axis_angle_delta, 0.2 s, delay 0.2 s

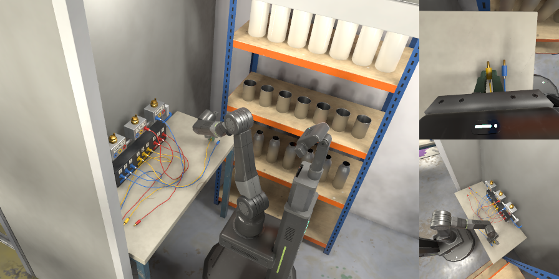R 465 -331 834, 4 -37 -93, -99 -11 0, 12. Base. Camera -249 1150 2256, 33 -68 -66, -88 -47 4

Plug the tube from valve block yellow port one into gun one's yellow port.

position: -0.1 0.8 2.8; rotation: -0.56 0.61 -0.56 0.1; gripper: 0.0
base: 0.0 0.0 0.0
